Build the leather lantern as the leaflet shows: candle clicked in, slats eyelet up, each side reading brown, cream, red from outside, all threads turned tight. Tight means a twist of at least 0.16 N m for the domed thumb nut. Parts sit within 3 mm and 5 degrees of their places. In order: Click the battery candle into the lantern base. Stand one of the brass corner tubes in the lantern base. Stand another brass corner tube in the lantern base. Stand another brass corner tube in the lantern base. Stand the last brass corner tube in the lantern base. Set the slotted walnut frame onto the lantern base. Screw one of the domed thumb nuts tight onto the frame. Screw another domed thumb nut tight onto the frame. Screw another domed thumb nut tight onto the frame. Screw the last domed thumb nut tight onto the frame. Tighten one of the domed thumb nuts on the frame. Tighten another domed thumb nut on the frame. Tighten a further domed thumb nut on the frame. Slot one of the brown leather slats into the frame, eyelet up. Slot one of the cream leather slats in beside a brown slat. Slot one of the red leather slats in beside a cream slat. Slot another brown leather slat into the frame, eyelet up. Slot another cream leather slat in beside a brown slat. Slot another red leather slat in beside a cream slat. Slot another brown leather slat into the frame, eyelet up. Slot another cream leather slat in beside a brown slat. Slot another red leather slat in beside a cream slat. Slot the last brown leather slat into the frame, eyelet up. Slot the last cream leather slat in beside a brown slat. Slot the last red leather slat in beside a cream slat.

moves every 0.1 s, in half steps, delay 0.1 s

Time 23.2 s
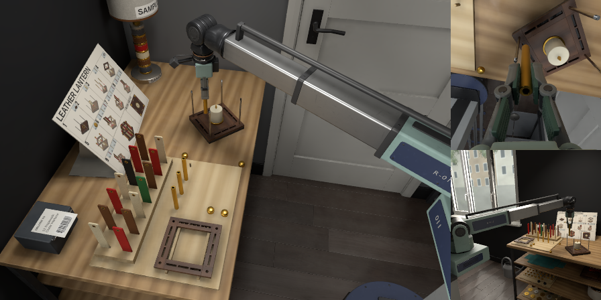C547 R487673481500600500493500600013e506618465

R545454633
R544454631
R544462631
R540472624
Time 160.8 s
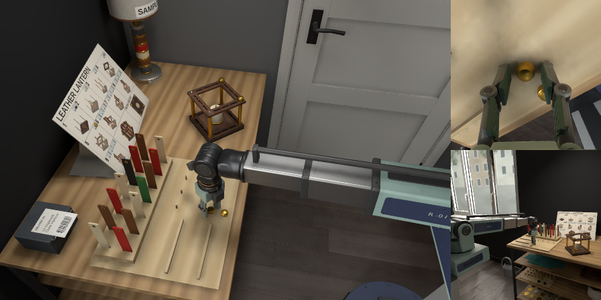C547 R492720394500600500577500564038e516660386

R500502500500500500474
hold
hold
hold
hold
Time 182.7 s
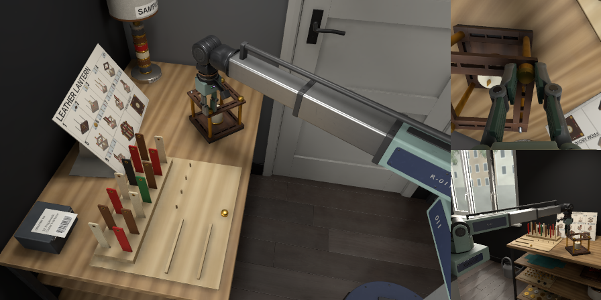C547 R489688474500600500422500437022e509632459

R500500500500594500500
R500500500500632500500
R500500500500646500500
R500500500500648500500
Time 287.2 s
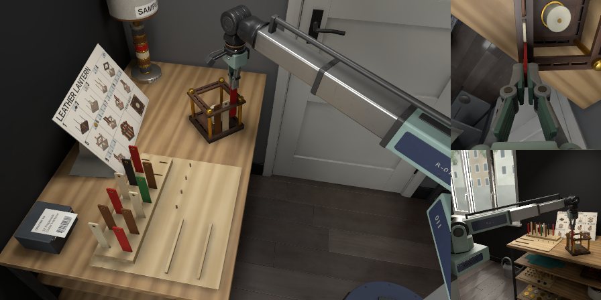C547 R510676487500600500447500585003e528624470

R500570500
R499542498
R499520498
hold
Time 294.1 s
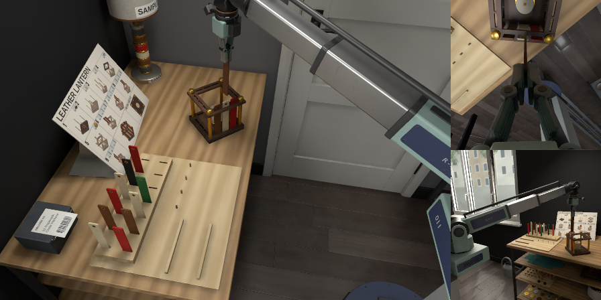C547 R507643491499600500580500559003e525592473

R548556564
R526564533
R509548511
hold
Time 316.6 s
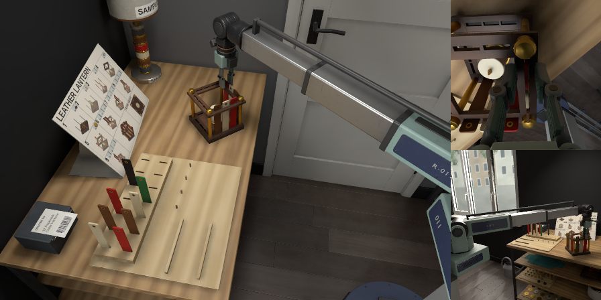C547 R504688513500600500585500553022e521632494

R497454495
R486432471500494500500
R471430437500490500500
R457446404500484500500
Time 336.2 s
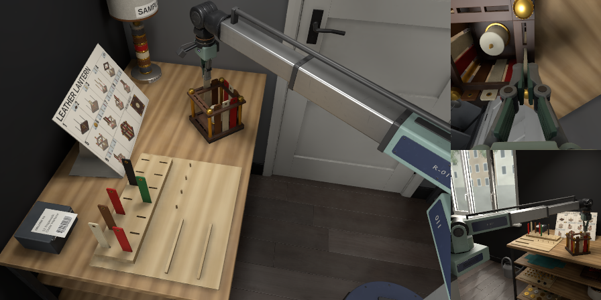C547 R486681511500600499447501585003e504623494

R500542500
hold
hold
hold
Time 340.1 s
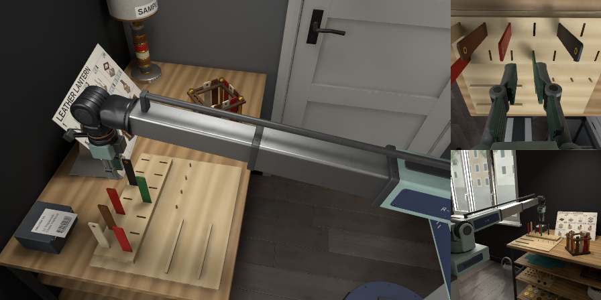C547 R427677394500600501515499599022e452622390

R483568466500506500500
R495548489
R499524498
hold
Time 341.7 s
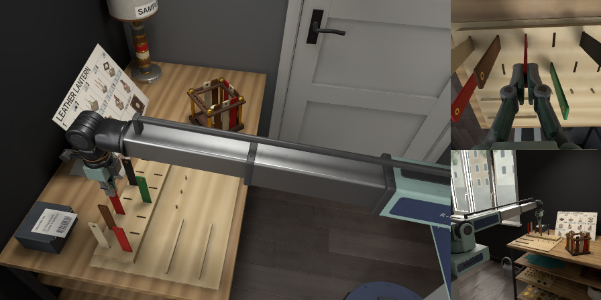C547 R424688388500600500518500598003e449632383

R501450502
R504412507500498500500
R508386516
R516372535500494500500
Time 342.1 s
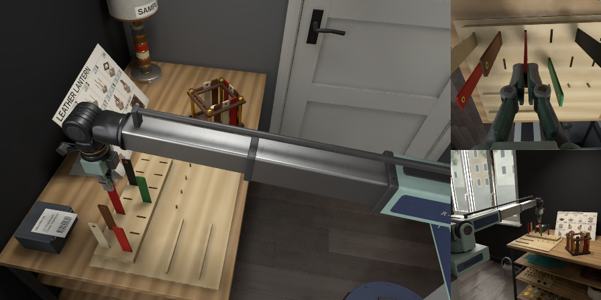C547 R424679388499600500518500598003e449626383

R524374556500490500500
R536386577500486500500
R545400595500482500500
R549418609502480499500
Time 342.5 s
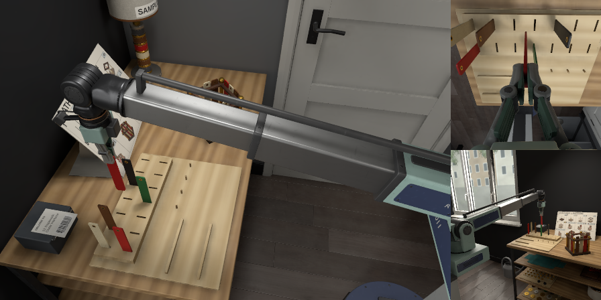C547 R429658399499600500511500599003e454605393

R554432617502478499500
R554444624502478499500
R558452627500478500500
R559462631500478500500
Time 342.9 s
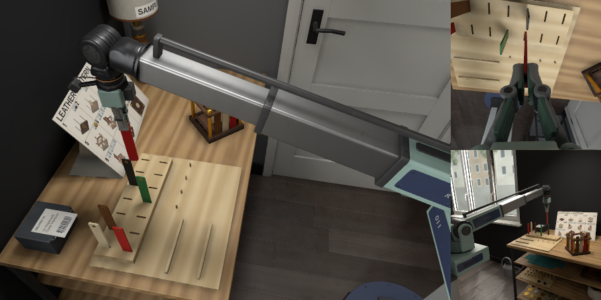C547 R437648416500600500500500600003e459597406

R560468633500476500500
R560474633500476500500
R561478632500476500500
R563482633500476500500
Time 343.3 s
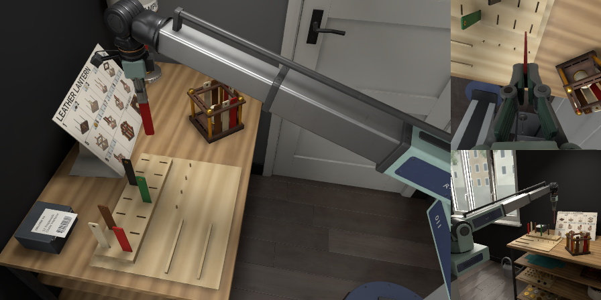C547 R448643440499600500486500599003e470591430

R561486635502476499500
R562488636502476499500
R561492635502476499500
R561492635500476500500
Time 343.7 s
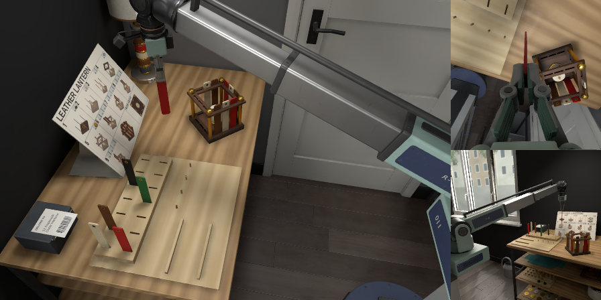C547 R458641462500600500472500596003e479590449

R561494635500476500500
R561494635500476500500
R562496636500476500500
R562502636500476500500
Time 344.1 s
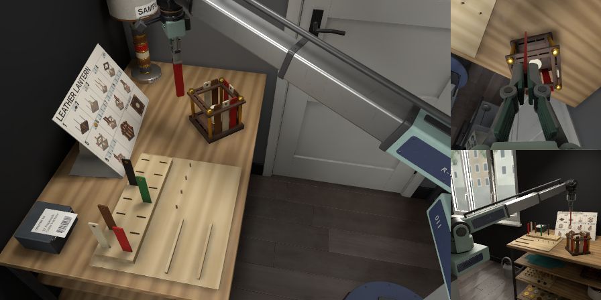C547 R468640483500600500460500591003e488589469

R560514633500476500500
R553540616500480500500
R544564593502484499500
R527576561502490499500
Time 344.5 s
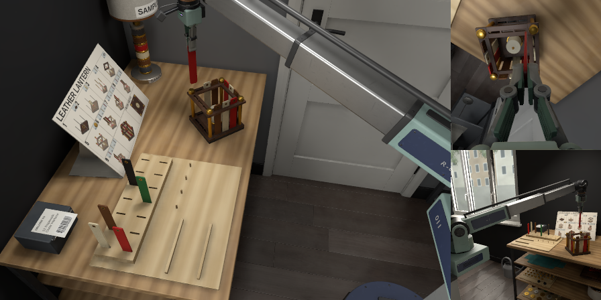C547 R477645503500600499449501586003e495593487

R515570531
R505548511
hold
R500508500
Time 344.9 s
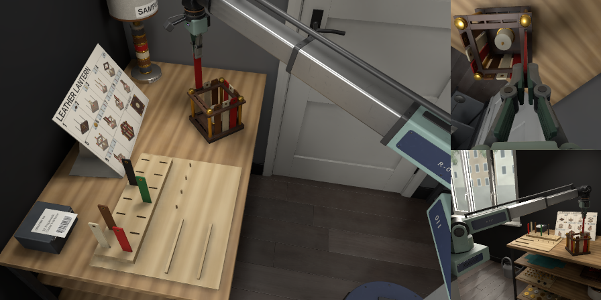C547 R479653507500600500447500585003e497600490

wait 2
R499502498
R499504498
R499510498
R500520500
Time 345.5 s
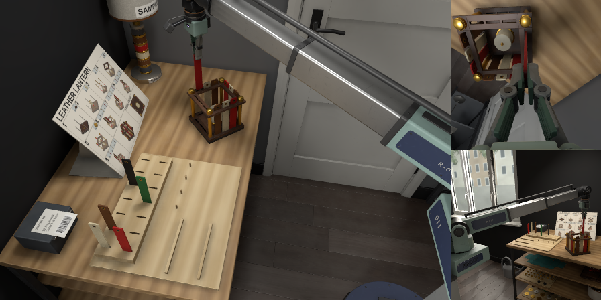C547 R479654506500600500447500585003e497601490

R500540500
R500564500
R500596500
R500620500
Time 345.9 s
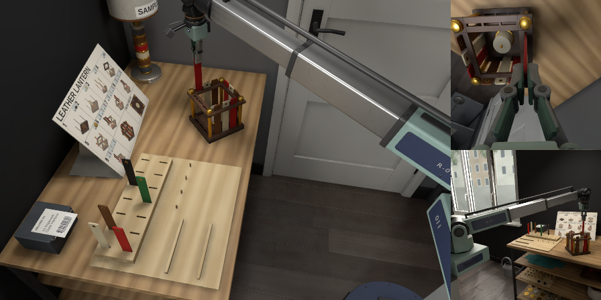C547 R479659506500600500447500585003e497606490

R500628500
R500622500
R500598500
R500570500
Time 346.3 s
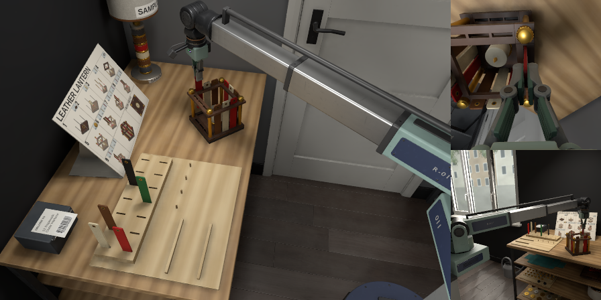C547 R479679506500600500447500585003e497624490

R500542500
hold
hold
hold
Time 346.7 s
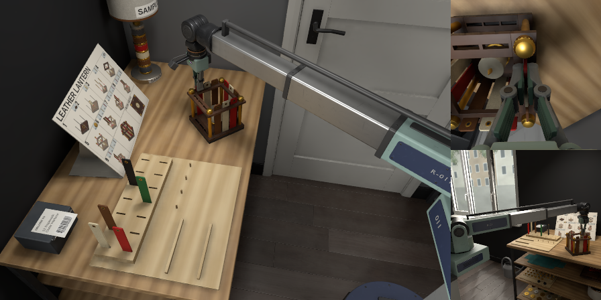C547 R479687506500600500447500585003e497631490

R500506500500500500516
hold
hold
hold
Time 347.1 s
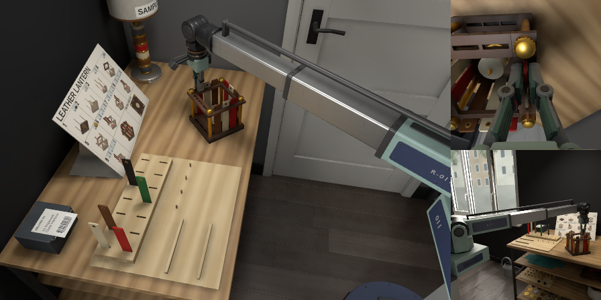C547 R479688506500600500447500585016e497632490

hold
hold
R500496500
R500476500
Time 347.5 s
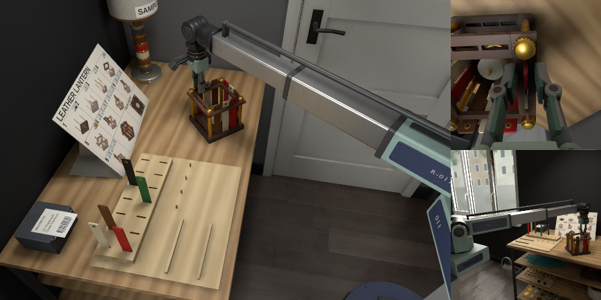C547 R479688506500600500447500585022e497632489

R497454495
R488434470500504500500
R474430438500510500500
R460446405500514500500
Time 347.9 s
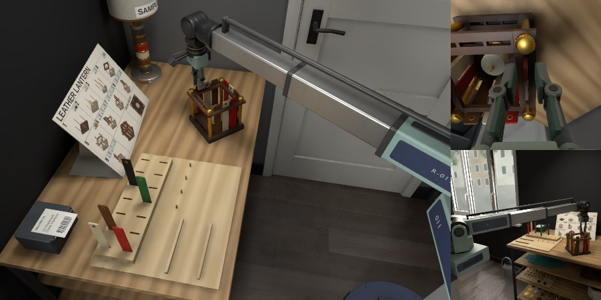C547 R478681504500600500448500585022e496624486

R451468384500518500500
R445486371500520500500
R445494367500522500500
R444496365500522500500
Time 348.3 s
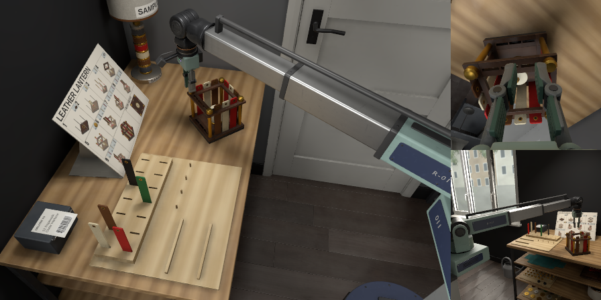C547 R470676486500600500457500590022e489621468

R444498365500522500500
R442500366498522501500
R445500367498522501500
R443500368498522501500
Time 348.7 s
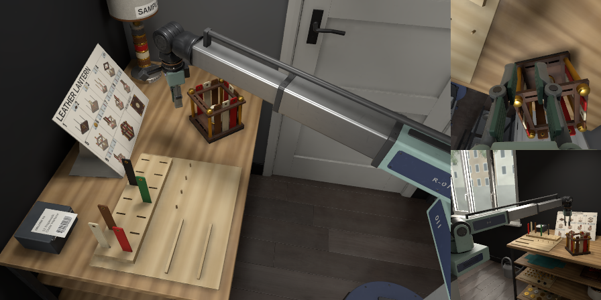C547 R462675467500600500467500594022e483620454

R444500365500520500500
R442500366500520500500
R444500365500522500500
R443498368500522500500
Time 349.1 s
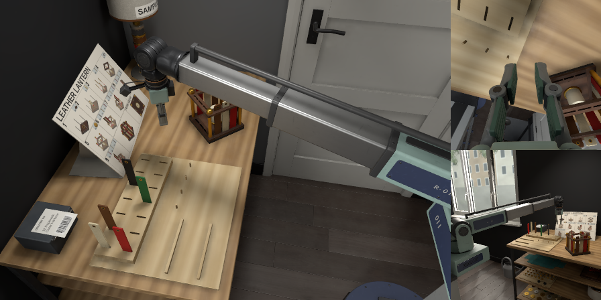C547 R451675443500600500479500598022e473621429

R445498367499522498500
R445498367497522499500
R444500365498522501500
R442500366498522501500
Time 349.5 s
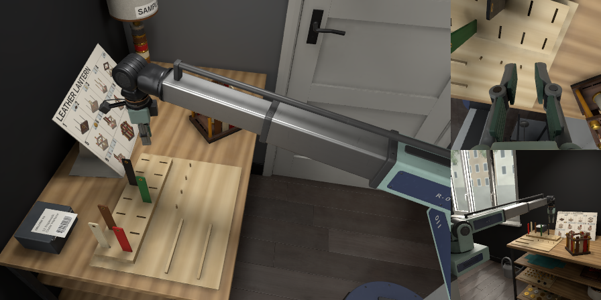C547 R443675424500600500490500600022e466620415

R442500366500520500500
R443500368500520500500
R445500367500520500500
R445502367500522500500
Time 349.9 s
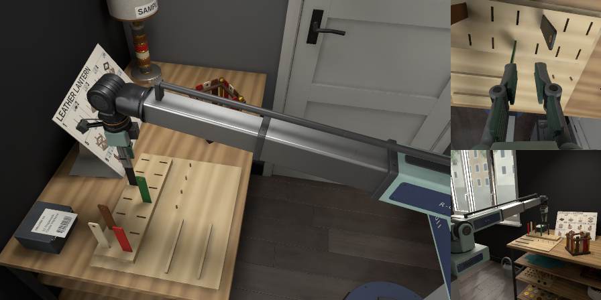C547 R434675403500600500502500600022e458620396

R444510369500522500500
R451532384500520500500
R460556405498516501500
R474568438
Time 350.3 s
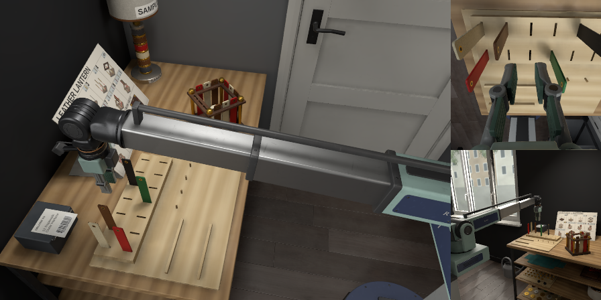C547 R425676382500600501514499599022e449622377

R487566468
R495546489
R499524498500500500500
hold
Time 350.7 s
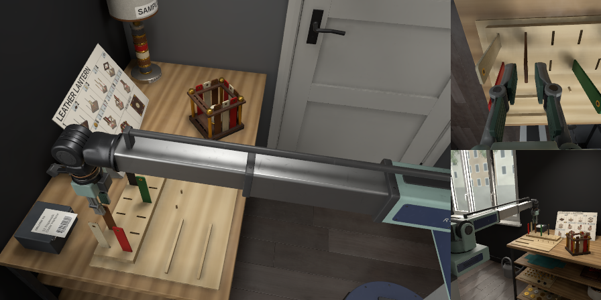C547 R422687374500600500518500598022e446631371

hold
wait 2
R500500500500500500478
hold
hold
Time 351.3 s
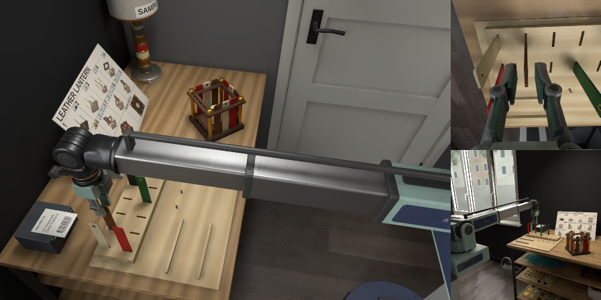C547 R421688374500600500518500598022e446632371

hold
hold
hold
hold
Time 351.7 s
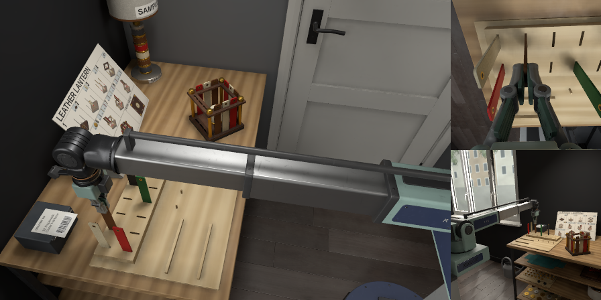C547 R421688374500600500518500598003e446632371

hold
R500476500
R502452503
R511422524500504500500
R523410550500510500500
R537418583500516500500
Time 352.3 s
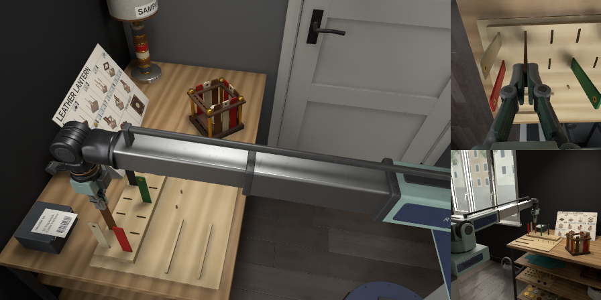C547 R422682375500600500518500598003e447626371

R548436607500520500500
R555452622500524500500
R558462629500526500500
R559466631500526500500
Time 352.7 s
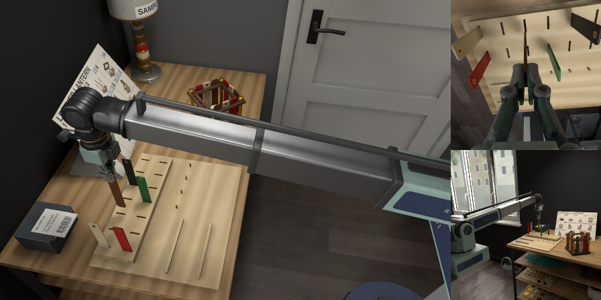C547 R429670390500600500528500596003e453616385

R560468633500526500500
R560470633500526500500
R560470633502526499500
R559468631502526499500
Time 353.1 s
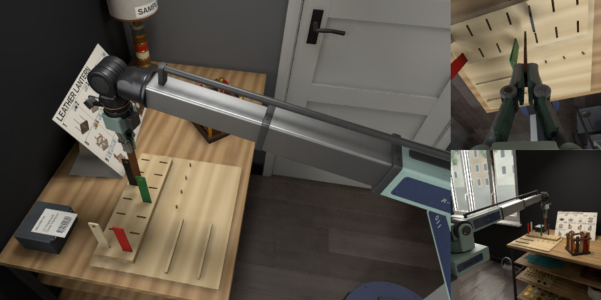C547 R438665411499600500542501591003e462611404

R557468632502526499500
R559468631500526500500
R560468633500526500500
R560468633500526500500
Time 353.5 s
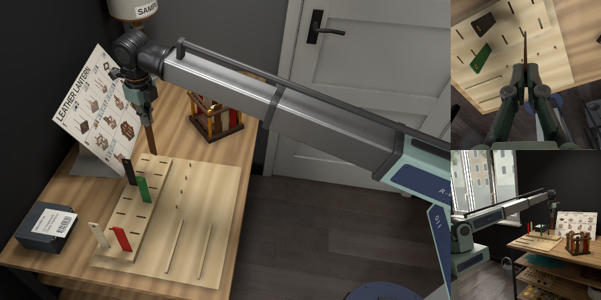C547 R449659435500600500556500583003e473606427

R560468633500526500500
R557470632500526500500
R559468631502526499500
R559468631502526499500
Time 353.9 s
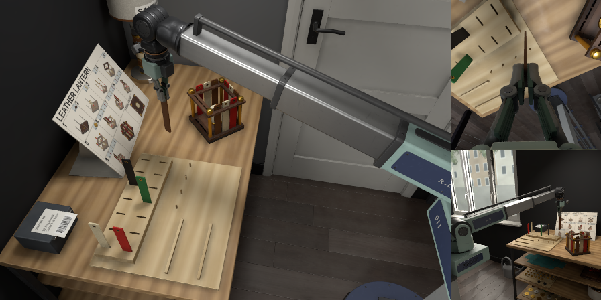C547 R457655454499600500566501575003e479602442

R559468631502526499500
R560468633500526500500
R559472631500526500500
R555486626500524500500
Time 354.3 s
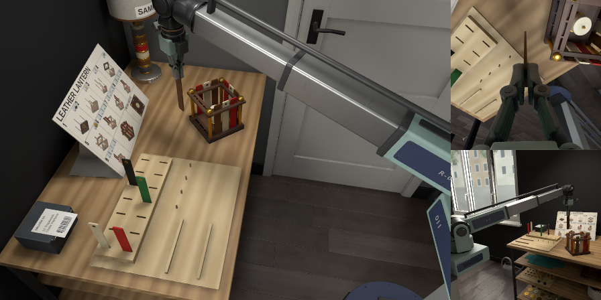C547 R467650475500600500576500565003e487597461

R549504613500522500500
R535528580
R519542545
R507538515
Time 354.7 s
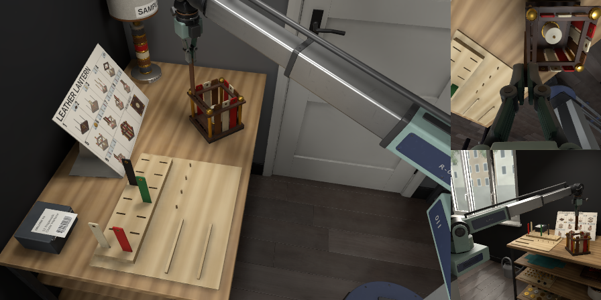C547 R475649494500600500584501554003e494597478

R502522503502502499500
hold
hold
hold
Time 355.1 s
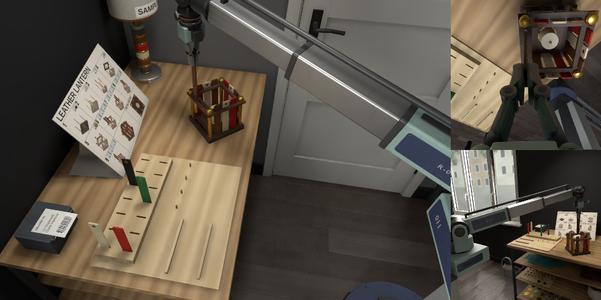C547 R476654495500600500585500553003e495601479

R500502500
R499504498
R499512498
R499520498
R500540500
